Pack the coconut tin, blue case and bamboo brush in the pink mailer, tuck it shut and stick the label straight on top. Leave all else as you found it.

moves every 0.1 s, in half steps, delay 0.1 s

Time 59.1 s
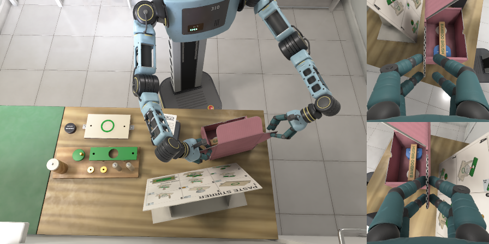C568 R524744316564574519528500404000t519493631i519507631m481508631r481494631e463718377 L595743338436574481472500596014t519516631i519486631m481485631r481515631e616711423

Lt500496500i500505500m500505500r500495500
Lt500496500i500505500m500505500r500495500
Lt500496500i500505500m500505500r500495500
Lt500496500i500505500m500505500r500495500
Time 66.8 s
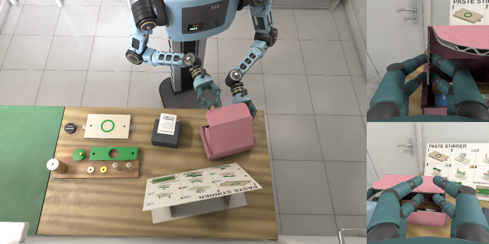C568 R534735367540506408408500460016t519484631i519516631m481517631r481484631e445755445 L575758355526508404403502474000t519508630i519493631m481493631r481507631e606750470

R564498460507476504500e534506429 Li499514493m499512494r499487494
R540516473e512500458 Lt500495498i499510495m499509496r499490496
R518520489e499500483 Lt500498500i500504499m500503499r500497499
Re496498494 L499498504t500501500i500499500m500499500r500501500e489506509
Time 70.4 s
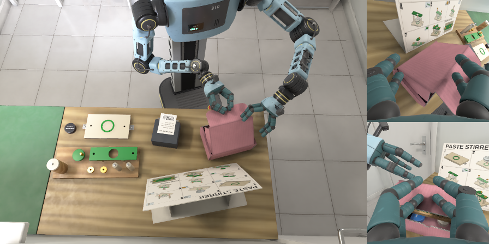C568 R547734360551510415414500449016t519484631i519516631m481516631r481484631e452756433 L572738341438560450422457545092t519553631i519446631m481446631r481554631e630713441

L400546406542508520500
L406548421534506518500
L418550443525504513500
L435550468
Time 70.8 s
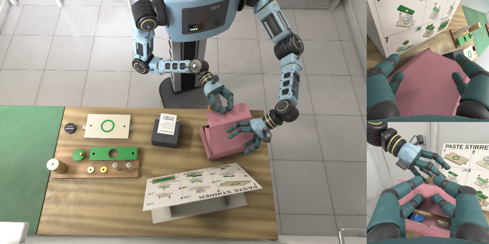C568 R546734360551510415414500449016t519484631i519516631m481516631r481484631e452756433 L557745326428562468430439537092t519553631i519446631m481446631r481554631e609713419

Rm500501501 L450548486
L463544496503498499500
L475536500
L484524503
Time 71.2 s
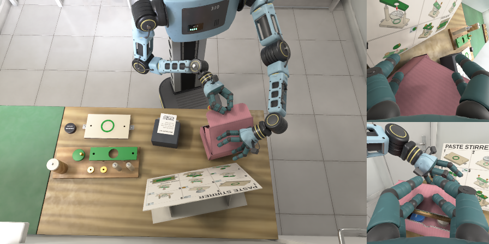C568 R546734360551510415414500449016t519484631i519516631m481516631r481484631e452756433 L548752322426561473433434534092t519553631i519446631m481446631r481554631e596712413

hold
Rm500501500 L497504503
hold
hold
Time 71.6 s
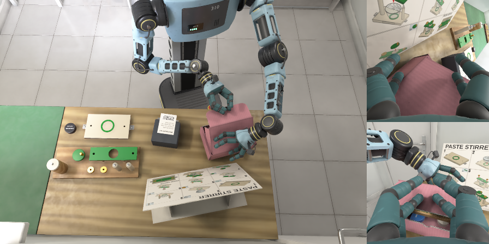C568 R546734360551510415414500449016t519484631i519516631m481516631r481484631e452756433 L546755322426562473432435534092t519553631i519446631m481446631r481554631e594713413

L499498502
hold
Rm500501500
R498500499
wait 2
R499500502m500501500
hold
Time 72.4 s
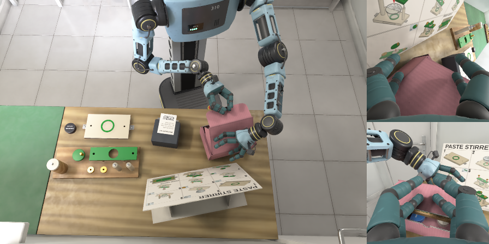C568 R546734360551510415414500449016t519484631i519516631m481516631r481484631e452756433 L546755322427562473432435534092t519553631i519446631m481446631r481554631e594713413

hold
R499506504 L497500503498502499500
R496514505 L497500503495504496500
R496522505 L494500504
R496526505m500501500 L496498505495504496500
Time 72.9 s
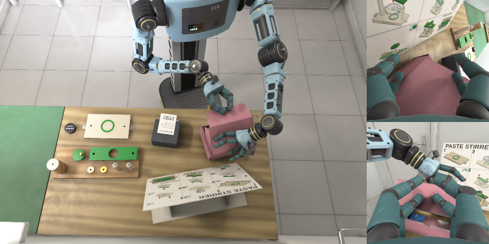C568 R546735360551510415414500449016t519484631i519516631m481516631r481484631e452756434 L546755321427562473432435535092t519553631i519446631m481446631r481554631e594713413

R498530506
R499532504 L499498504497502497500
R500534500 L499500504497502497500
R501534498 L499500504497502497500
